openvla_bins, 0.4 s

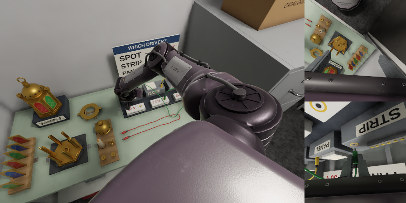R -97 -78 945, 16 -21 96, -98 -17 12, 11. L -435 125 254, 0 60 80, -64 61 -46, 110. Base. Head -50 53. Camera 816, 0 -60 -80

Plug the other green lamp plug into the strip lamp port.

128 134 132 128 128 128 0 128 128 128 128 128 128 255 128 128 128 128 128
